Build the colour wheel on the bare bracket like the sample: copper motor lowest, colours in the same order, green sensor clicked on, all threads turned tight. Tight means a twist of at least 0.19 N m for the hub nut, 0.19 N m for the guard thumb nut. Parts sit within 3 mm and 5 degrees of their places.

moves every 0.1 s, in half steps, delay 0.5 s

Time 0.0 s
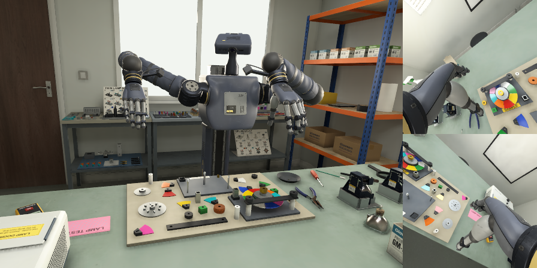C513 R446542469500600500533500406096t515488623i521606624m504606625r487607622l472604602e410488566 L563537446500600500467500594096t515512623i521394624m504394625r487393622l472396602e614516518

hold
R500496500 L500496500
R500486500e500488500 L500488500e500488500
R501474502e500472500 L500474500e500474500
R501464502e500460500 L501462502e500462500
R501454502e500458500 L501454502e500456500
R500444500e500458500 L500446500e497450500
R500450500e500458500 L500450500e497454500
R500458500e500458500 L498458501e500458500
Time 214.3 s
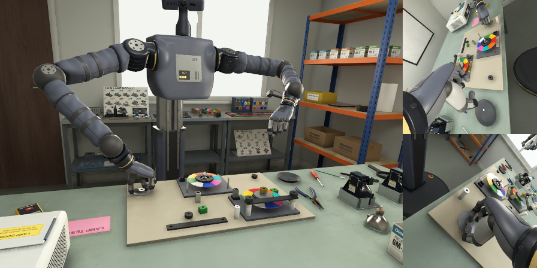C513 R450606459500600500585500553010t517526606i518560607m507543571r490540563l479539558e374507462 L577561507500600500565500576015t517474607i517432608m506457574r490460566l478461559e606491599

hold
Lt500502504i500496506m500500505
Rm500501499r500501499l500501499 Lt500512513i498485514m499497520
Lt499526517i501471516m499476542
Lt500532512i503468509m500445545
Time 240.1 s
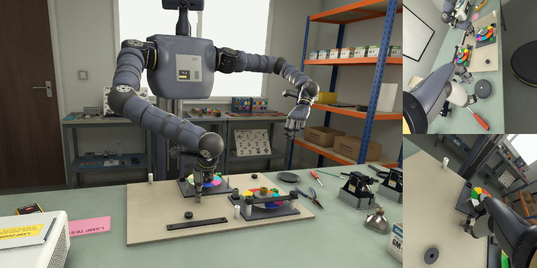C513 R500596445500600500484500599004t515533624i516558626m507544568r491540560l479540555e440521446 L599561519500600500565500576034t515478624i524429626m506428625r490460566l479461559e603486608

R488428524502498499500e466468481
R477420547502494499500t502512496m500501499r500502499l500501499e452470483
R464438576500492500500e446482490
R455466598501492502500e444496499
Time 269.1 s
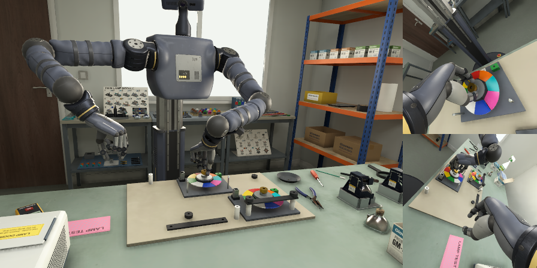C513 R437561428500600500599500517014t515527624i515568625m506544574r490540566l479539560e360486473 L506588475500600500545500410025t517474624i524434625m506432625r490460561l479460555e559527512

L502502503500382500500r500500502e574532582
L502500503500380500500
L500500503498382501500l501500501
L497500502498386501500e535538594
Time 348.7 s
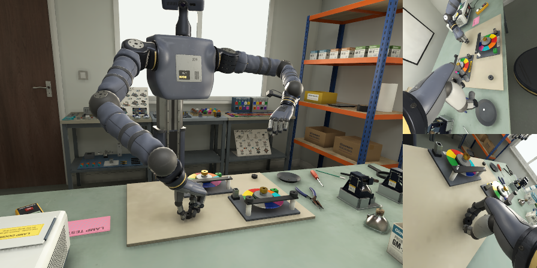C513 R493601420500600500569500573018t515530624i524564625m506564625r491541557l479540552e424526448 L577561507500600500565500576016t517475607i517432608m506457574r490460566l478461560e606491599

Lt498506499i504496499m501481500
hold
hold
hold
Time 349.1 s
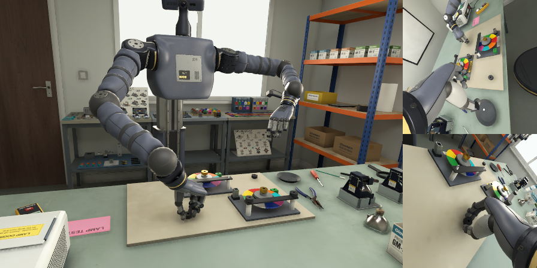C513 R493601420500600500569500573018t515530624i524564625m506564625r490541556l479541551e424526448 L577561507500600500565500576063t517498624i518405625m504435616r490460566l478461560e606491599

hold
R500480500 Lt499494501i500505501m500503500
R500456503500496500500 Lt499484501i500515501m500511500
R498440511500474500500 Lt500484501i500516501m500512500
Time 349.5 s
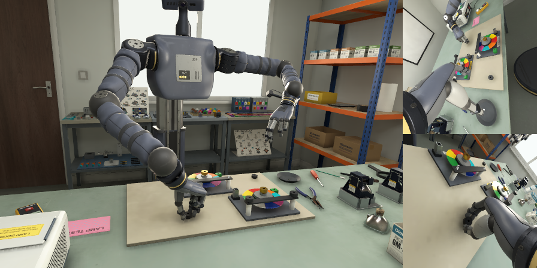C513 R493601420500600500569500573018t515530624i524564625m506564625r490543556l478542551e424526448 L577561507500600500565500576096t516512623i523394624m506394625r490460566l478461560e606491599

R497436527500448500500e511468482 Lt500487500i500513500m500512500
R499448548500430500500e520470483 Lt500487500i500512500m500512500
R497464567501422502500t500511497i499494498m500495497 Lt500485500i500513500m500512500
R494482586501420502500t500512496i499493498m500494497 Lt500484500i500512500m500512500
R494492596501422502500t500513496 Li500511500m500512500
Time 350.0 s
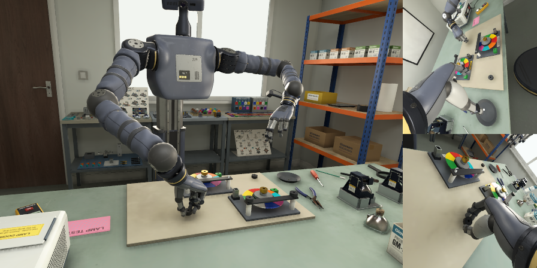C513 R493595421500600499566500575018t515530624i524564625m506564625r490543556l478542551e422523447 L577561507500600500565500576085t515502624i524404625m506400625r490460566l478461560e606491599

R493498598501430502500 Lt500498500i500505500m500512500
R494500589500440500500e513504500 Lt500499500i500504500m500505500
R495502571500458500500e510502500 Lt500499500m500505500
R496500548501476502500 Lt500497500i500502500m500500499
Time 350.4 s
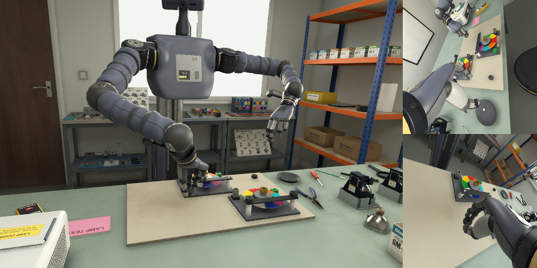C513 R492585432500600499519501598018t515530624i524564625m506563625r490543556l478542551e426519445 L577561507500600500565500576053t515486624i524420625m506415625r490460566l478461560e606491599

R496500525503490500500 Lt500499500i500501500m500502500
Rt501508498i499495499m500496499 Lt500496500i500502500m500502500
R500500500 Lt500501500i500499500m500501501
Lt500501500i500499500
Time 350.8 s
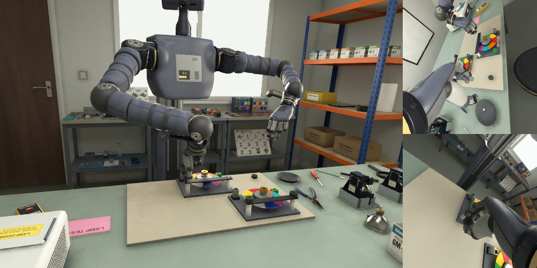C513 R491585450501600499474501597018t515531624i524564625m506563625r490543556l478542551e427520445 L577561507500600500565500576037t515480624i524428625m506427625r490460566l478461560e606491599

hold
R500504500500500503500
R500510500499500506500
R500512500
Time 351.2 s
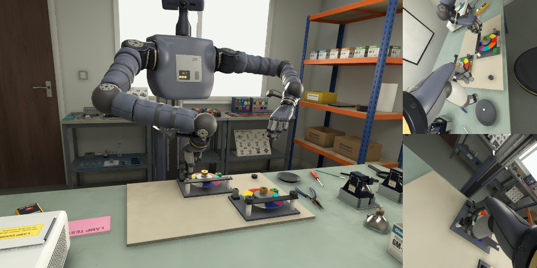C513 R491585457501600499464501593018t515531624i524564625m506564625r490543556l478542551e428520445 L577561507500600500565500576032t515476624i524430625m506429625r490460566l478461560e606491599

R500510500
R500506500
hold
hold
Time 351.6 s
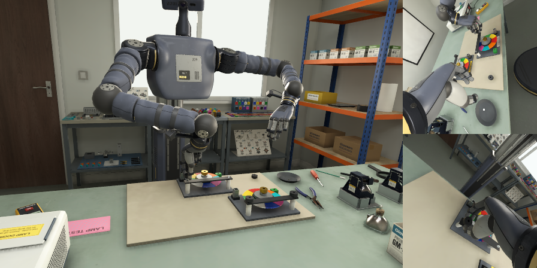C513 R491586457498600499464500593018t515530624i523564625m506564625r490543556l478542551e429521445 L577561507500600500565500576035t515478624i524429625m506428626r490460566l478461560e606491599

L490518497500504500500
L480538493500508500500
L469558488500512500500
L461574484500518500500
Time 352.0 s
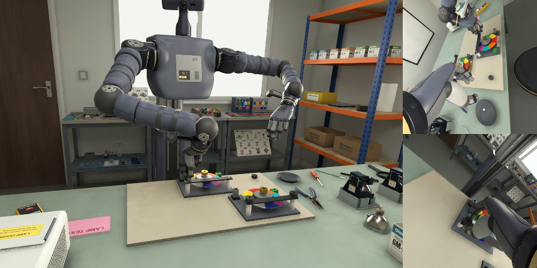C513 R491587457498600499464500593018t515530624i523564625m506564625r490543556l478542551e430521446 L577561507500600500565500576035t515478624i524429625m506428626r490460566l478461560e606491599

L452586483500524500500e505542436
L450590483500526500500e502546432
L454584482500524500500e497548435
R500500500 L459574485500520500500
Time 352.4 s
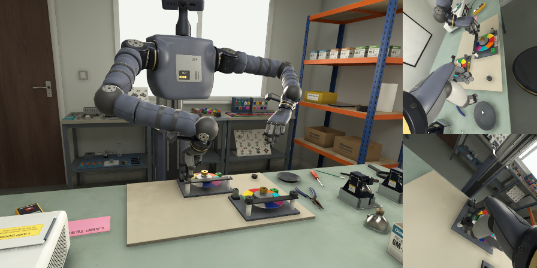C513 R491587457498600499464500593018t515530624i523564625m506564625r490543556l478542551e430521446 L574566506500600500568500573035t515478624i524429625m506428626r490460566l478461560e606492597

L469556488500512500500
L480538493499506498500
L490520497
hold
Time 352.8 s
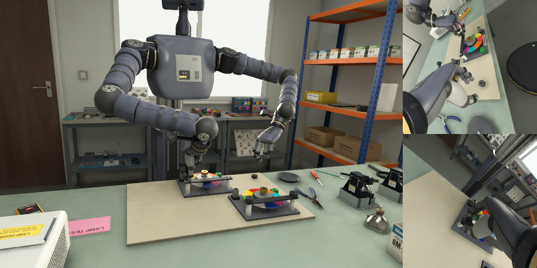C513 R491587457498600499464500593018t515530624i523564625m506564625r490543556l478542551e430521446 L563587502500600500581500558035t515478624i524429625m506428626r490460566l478461560e607504581

hold
hold
L500512500
L498524501500502500500
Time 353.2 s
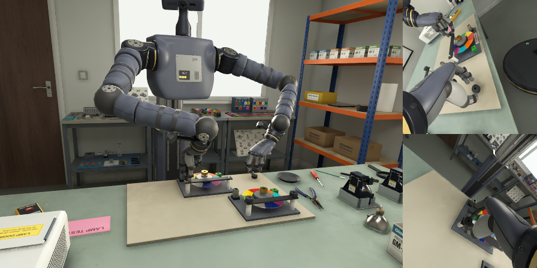C513 R491587457498600499464500593018t515530624i523564625m506564625r490543556l478542551e430521446 L558596500500600500585500553035t515478624i524429625m506428626r490460566l478461560e606510575

L498524501
L501516502
L501508502
hold
hold
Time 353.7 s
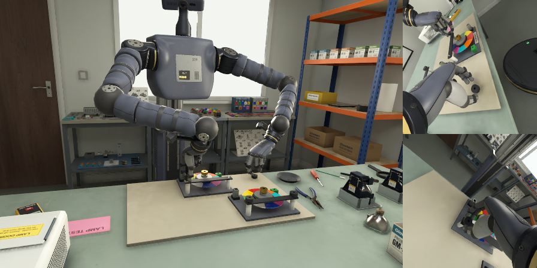C513 R491587457498600499464500593018t515530624i523564625m506564625r490543556l478542551e430521446 L558598500500600500585500553035t515478624i524429625m506428626r490460566l478461560e605511574

Lt500496500i500504500m500505500
Lt500495500i500505500m500506500
hold
Lt500496500i500505500m500506500
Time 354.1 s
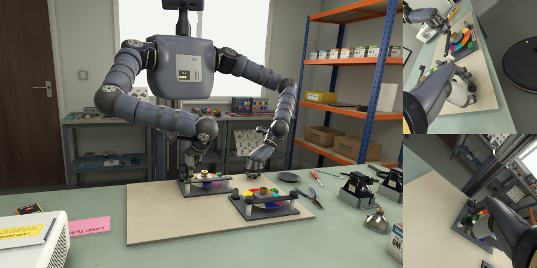C513 R491587457498600499464500593018t515530624i523564625m506564625r490543556l478542551e430521446 L558601500500600500585500553035t515478624i524429625m506428626r490460566l478461560e605513574

Lt500496500i500505500m500506500
Lt500496500i500505500m500506500
Lt500501500i500505500m500501499
Lt500499500i500501500m500502499
Lt500492498i500502499m500504498r500500499l501500499
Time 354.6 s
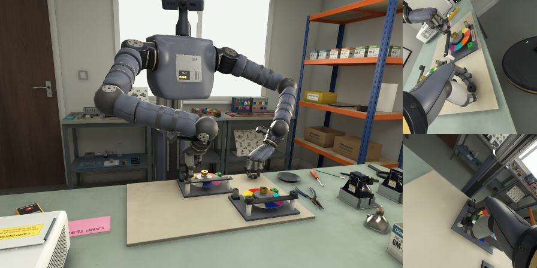C513 R491587457498600499464500593018t515530624i523564625m506564625r490543556l478542551e430521446 L558601500500600500585500553025t515474624i524433625m506434626r490460566l478461560e605513574

Lt501486497i499503499m500506498r500500497l501500497
Lt501488497i499504499
Lm500506498r500500497
Li499506498r500500497l501500497
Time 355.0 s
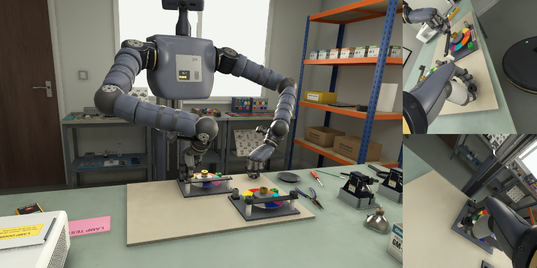C513 R491587457498600499464500593018t515530624i523564625m506564625r490543556l478542551e430521446 L558601500500600500585500553021t515474625i524438626m506438626r490460566l478461560e605512574

hold
Lr500500497
Li499505499r500499497l500500498
hold
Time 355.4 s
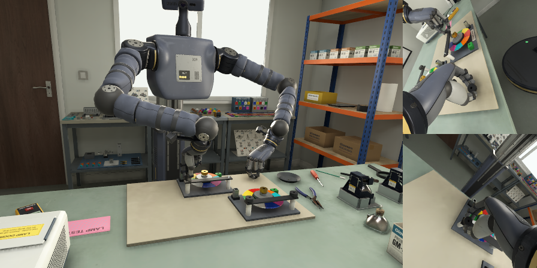C513 R491587457498600499464500593018t515530624i523564625m506564625r490543556l478542551e430521446 L558601500500600500585500553018t515471624i524437626m506438626r490460563l479461557e605512574

L499496498500498500500
L499478498500494500500r500499498l500499498
L498458497500486500500
L489446488500468500500
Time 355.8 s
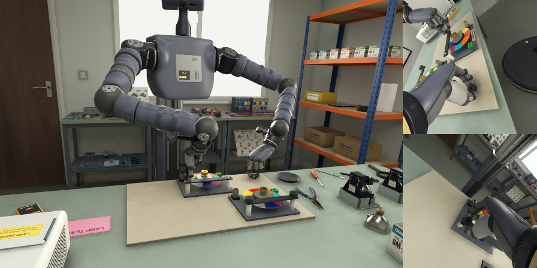C513 R491587457498600499464500593018t515530624i523564625m506564625r490543556l478542551e430521446 L558601500500600500585500553018t515471624i524438625m506438626r490460560l479461555e605513574

L479444478501452502500r499499499l500499499
L470450470501446502500e495512514
L461466461500444500500t501487497i499506498m500507498r499499499e483548508
L455480456500442500500t501486496i499507497m500507497r500499499l500499500e470574497
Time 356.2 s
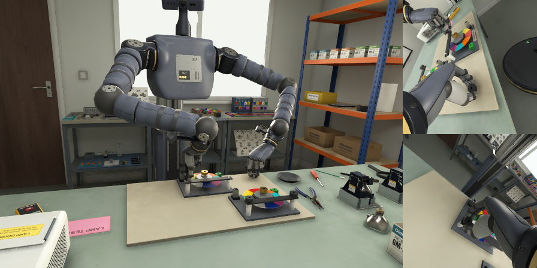C513 R491587457498600499464500593018t515530624i523564625m506564625r490543556l478542551e430521446 L558598500500600500583500555018t515471624i523438626m506438626r490459558l479460552e605510575

L447486445500436500500t501485496m500508497e452602479
L433494430500426500500e428622446
L426498420499424498500
L426498420499434498500
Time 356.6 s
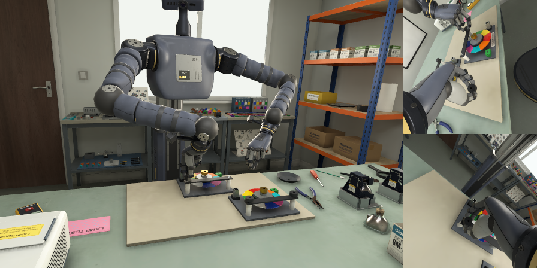C513 R491587457498600499464500593018t515530624i523564625m506564625r490543556l478542551e430521446 L554588496500600501564500577018t515471624i523438626m506438626r490458556l478459551e606509578

L437498435499450498500
L453500453499470498500
L471500471500484500500t501487497i499505499m499506498
Lt500489497i499504499m499505498
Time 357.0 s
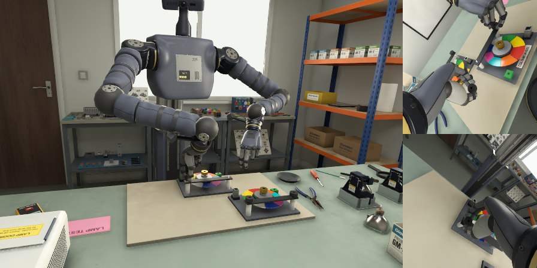C513 R491587457498600499464500593018t515530624i523564625m506563625r490543556l478542551e430521446 L542585484499600501521499598018t515471624i524438625m507439626r490457556l478458551e596530572

hold
hold
hold
Rt499508498i499494498m500497499 L498502501499500498500
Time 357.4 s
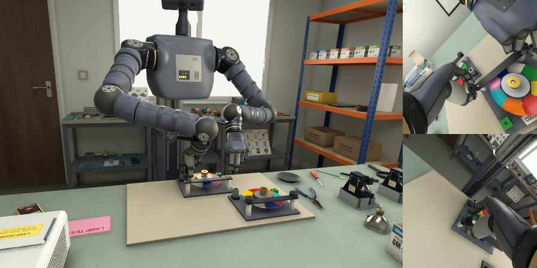C513 R490587457498600499464500593018t515530624i523564625m506564625r490543556l478542551e430521446 L529584470500600500483500599018t515471624i524438625m507439626r490457556l478458551e578546556

L498506501499500496500
L496508501
L497510500500500497500
L500510500
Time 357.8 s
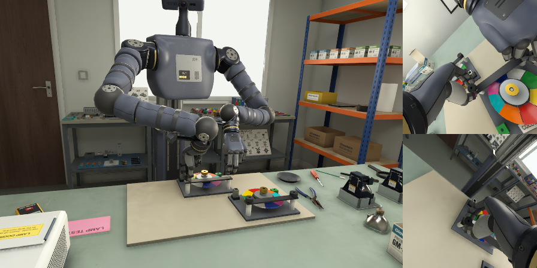C513 R491587457498600499464500593018t515530624i523564625m506563625r490543556l478542551e430521446 L528584469499600500480500598018t515471624i523438625m506438626r490457556l478458551e576547554

L500506500
hold
hold
R500500500500550497500t501509498m500496499 L500502503501550502500i499506498m500506497e546464505
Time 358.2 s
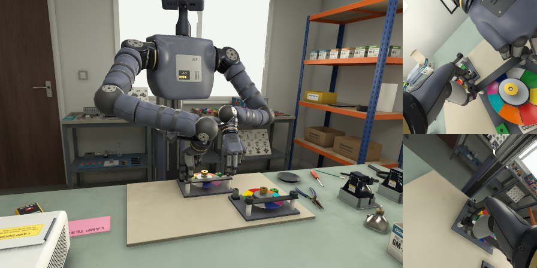C513 R490587457498600499464500593018t514530624i523564625m506564625r490543556l478542551e430521446 L527586469502600500480501598018t515471624i523438625m506438626r490457556l478458551e575547554

R498500501499596496500t501510498i499493498 L500504503502598503500t500488497m500507497
R497500502500604497500 L500502503502606503500t501488497i499507498m500508497
R498500501500594497500t501511497e413502517 L500500503502596503500t501486496m500508497
R498500501502590499500t502513496m500495498 L500500503500590503500t501483495i499508498m500510497
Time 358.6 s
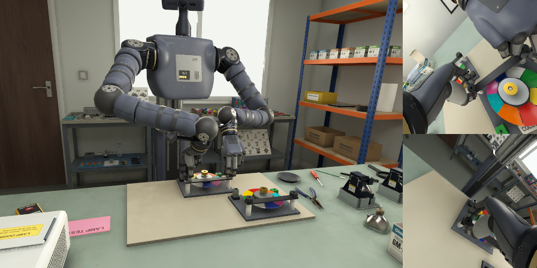C513 R490587457498600499464500593018t514530624i523564625m506564625r490543556l478542551e430521446 L527586469502600500480501598018t515471624i523438625m506438626r490457556l478458551e575548554

R498500501500588500500t502514496i499493498 L501500502500586503500
R500500500500586500500 L501500502501586502500e509452448
R501500502499588498500t503515496i499492498m500494498 L501500502501588502500t500485496m500508497
R500500503499590498500t503516495m500494497e441504534 L501502502500592500500t500484495m500509496
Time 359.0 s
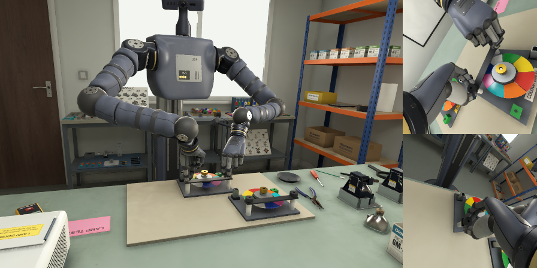C513 R490587457500600500534501594018t514530624i523563625m506563625r490543556l478542551e411523449 L527587469501600501550499587017t515471624i524438625m506438626r490457556l478458551e590533551

R501500504502594499500i499492497e448534554 L500500500500596500500
R502500503502596499500e461572581 L500500500500598500500
R501500502500600500500t503515496m500494498e478586591 L500500500500600500500t500485495
R501500502498606501500t502508498i499497499m500497499 L500500500500604500500t499493498i499504499m500504499
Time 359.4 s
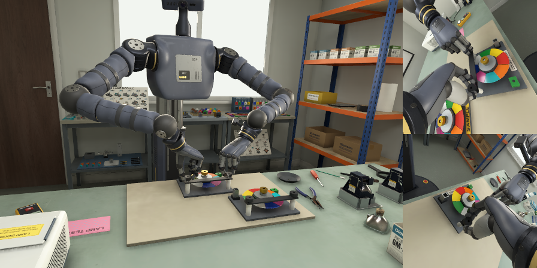C513 R490587457499600500579501561018t514530624i523563625m506563625r490543556l478542551e399522452 L528587469501600500589499547017t516470624i524438625m506438626r490457556l478458551e593524544

R503500500498610501500t501500500i500500501m500499500 L500500500502610499500t499500500i500499500m500499500
R503500500500562500500t500498500i500502501m500501500 L500500500502562499500t500501500i500498500m500498500
R500500500500470500500t501497500i500503500m500503500 L500502500500470500500t500502500i500497500m500497500
R500502500498410501500i500503500 L501502502499410498500t500503500i500496500m500496500e558514564
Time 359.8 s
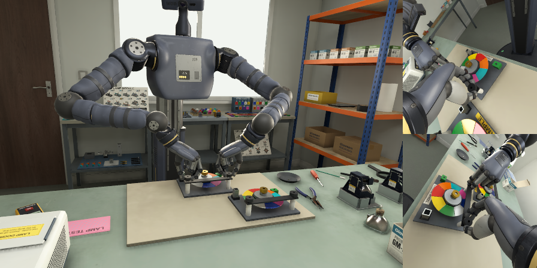C513 R490587457500600500600500495018t513530624i524563624m506563625r490543556l478542551e388529464 L528587469500600500597500477017t516470624i524438625m506439626r490457556l478458551e586522530

R500500500498402501500 L501500502500400500500t500503500
R500500500501406502500t500499500i500501500m500501500r500499501l500499501 L500498500500404500500
R499500498503406500500t501499500i500501500m500501500r500499502 L498500501500406500500t499500500i500499500m500497500r500502504l501502502e549506573
R498500497502406499500r500498506l501498505 L498500501498406501500r500501504l500501503
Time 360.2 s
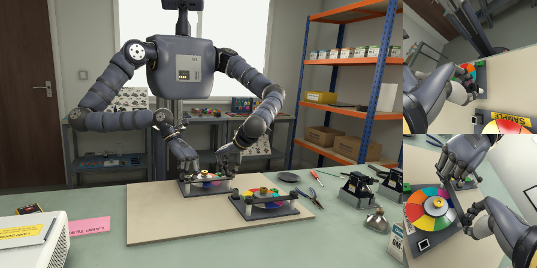C513 R490587458500600500588500453022t513528624i524564625m506565625r490543556l478542551e389541476 L527587469500600500578500438021t516473624i524436625m505437626r490457556l478458551e576520519

R502500499502406499500i500501500r500499504l501499504 L498500501498408501500r500502507l501502506
R503500500503406500500r500497504 L498500501498410501500m501500499l500500504e514532566
R503498500501408502500r500499505l501499503 L497498502498410501500r500500504e484574576
R500498500500406500500 L498500501500406500500r500500502l500500502e454600579
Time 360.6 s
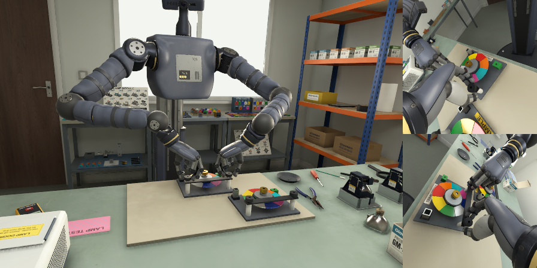C513 R490587457499600499599501514025t514526624i524566625m506567625r490543556l478541551e388530465 L528587469501600501600499497027t516475624i524433626m505434626r490457556l478458551e585522530

R500498500500402500500l500499503 L500500500499400498500r500500502e439594562
R500500500501398502500t500505500i500496500m500495500l500500502 L500500500499396498500t500495500i500506500m500505500r500501502l501501503
R500502500501390502500r500500501 L502500499502388499500
R502500499500420500500i500496500m500495500 L502500499500418500500t500495500i500506500r500500501
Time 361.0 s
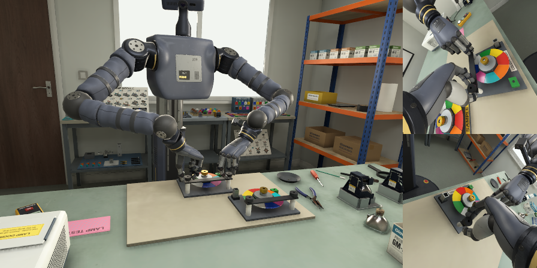C513 R490587457500600500560500580027t515526624i524567625m506567625r490540562l479540556e403528454 L527587469500600500574500567027t515475624i524433626m506432625r490460563l478460557e591530549

R500500500498508501500t500499500i500495500m500499500 L500502500500508497500t500495500i500506500m500499500
R498500501498582501500t500502499i500499499m500498499 L500502503500582497500t500498499i499502499m500502499
R498500501500606500500t501509498i499497499m500495498r500500499l500500499 L501500502502604499500t501491497i499504498m500505498r500500499l500500498
R499500498500604500500t501516496i499495498m499492497r500500497l500500497e411502524 L503500500500602500500t500486495i498507497m499509497r500500497
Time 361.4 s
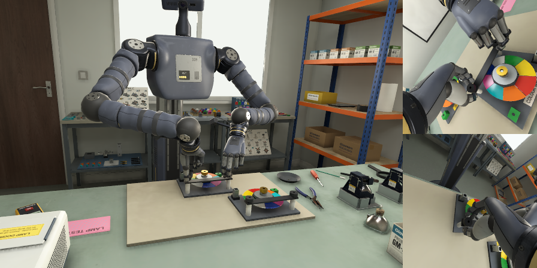C513 R490587457500600500499500600023t515527624i524566625m506565625r490540565l479539559e417528450 L527587469500600500517500599023t515473625i524435626m506434625r490460565l479461559e581544558

R500500497500598500500t502517495i498493498m499491496l501500497 L503500500501600502500t500484495i498509497m499509497l501500497
R500500500500596500500i499492497m499490496r500500497 L502498499501598502500r500500497
R500500500499598498500r500500497l501501497 L503498498501600502500r500500497l501499497
R501500502499600498500e433516550 L502498496500602503500
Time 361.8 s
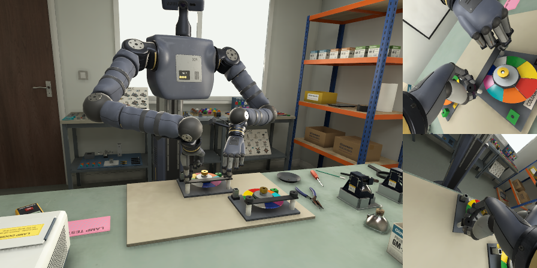C513 R490587457500600500524500597020t515529624i524563625m507564625r490540566l479539559e413529452 L527587469501600500540499591018t516470624i524438626m507435625r490460566l479461560e583541556

R502500503502602499500i498492498r500500497e448554578 L500498497500606503500t499485495r500500497l500500498
R501500502502606499500r500500497l500500498e469582605 L500498497500608500500t498485495r500500497l500500498
R501500502500610500500t501513497i499494499m500494498e491584609 L499498496500610500500t498488496i499507498m500506498r500500498
R501500502498614501500t501505499i500498499m500498499r500500501l500500499 L498498497501616502500t499495499i500503499m500502499r500500501l500499500
